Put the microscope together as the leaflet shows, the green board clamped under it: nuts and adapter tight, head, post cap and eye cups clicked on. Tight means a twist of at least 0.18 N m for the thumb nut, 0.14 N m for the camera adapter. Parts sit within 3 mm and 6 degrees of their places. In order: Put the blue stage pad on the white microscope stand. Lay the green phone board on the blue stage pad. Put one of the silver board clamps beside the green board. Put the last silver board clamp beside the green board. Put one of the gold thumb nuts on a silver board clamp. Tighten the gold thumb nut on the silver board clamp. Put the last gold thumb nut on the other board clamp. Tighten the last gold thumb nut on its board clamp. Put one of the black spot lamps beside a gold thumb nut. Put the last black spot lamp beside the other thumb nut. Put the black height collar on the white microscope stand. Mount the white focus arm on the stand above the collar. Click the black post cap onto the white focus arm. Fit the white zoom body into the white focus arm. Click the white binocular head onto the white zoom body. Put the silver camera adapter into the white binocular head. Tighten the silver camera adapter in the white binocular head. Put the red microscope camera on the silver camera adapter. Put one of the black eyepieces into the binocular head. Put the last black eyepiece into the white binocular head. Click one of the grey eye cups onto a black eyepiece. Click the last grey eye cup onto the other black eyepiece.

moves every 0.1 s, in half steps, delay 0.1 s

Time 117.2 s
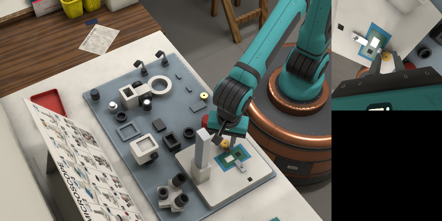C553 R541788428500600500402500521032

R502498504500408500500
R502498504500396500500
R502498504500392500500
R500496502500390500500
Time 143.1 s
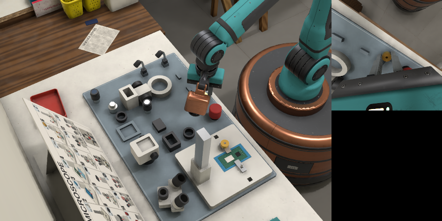C553 R527795480500600501598500478025

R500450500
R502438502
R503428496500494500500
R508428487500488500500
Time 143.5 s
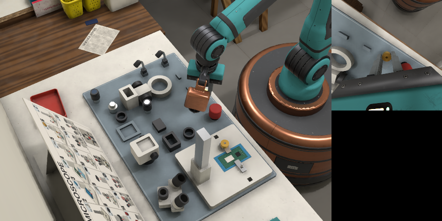C553 R527788480500600501598500478025

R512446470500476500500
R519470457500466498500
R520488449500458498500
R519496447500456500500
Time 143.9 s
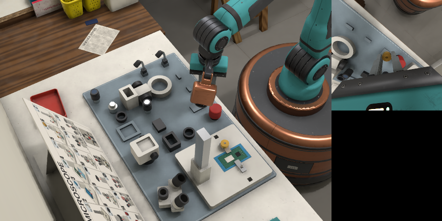C553 R529778475500600501600500490025

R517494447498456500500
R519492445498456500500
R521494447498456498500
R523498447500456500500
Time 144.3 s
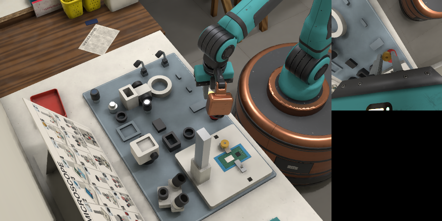C553 R532778466500600501598500517025

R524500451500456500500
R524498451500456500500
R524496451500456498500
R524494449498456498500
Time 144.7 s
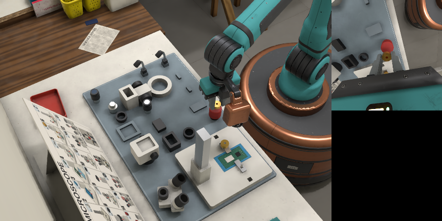C553 R536778457499600501590500543025

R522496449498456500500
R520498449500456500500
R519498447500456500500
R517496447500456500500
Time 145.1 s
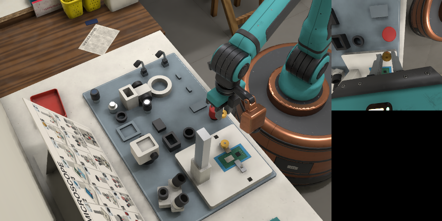C553 R540777447499600500575500566025

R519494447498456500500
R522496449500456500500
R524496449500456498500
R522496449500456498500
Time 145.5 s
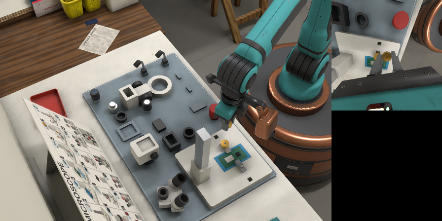C553 R543777438499600500555500584025

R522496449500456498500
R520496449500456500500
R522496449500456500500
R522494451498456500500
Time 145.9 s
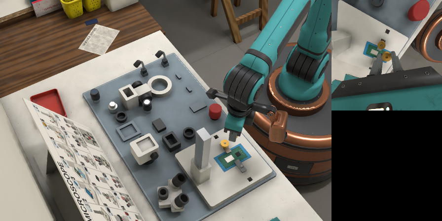C553 R547777428500600501530499595025

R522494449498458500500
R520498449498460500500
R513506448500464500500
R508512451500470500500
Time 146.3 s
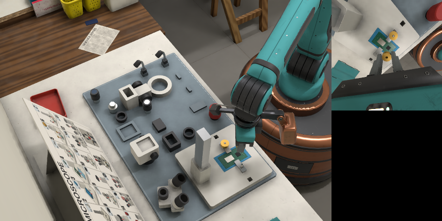C553 R551777419499600500504500600025

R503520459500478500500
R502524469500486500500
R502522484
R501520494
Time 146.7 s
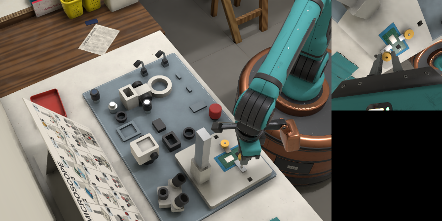C553 R552780411499600500489500599025

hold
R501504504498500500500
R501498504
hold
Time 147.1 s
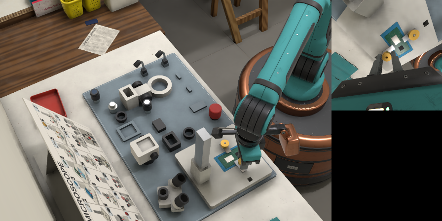C553 R552783410499600500488500599025

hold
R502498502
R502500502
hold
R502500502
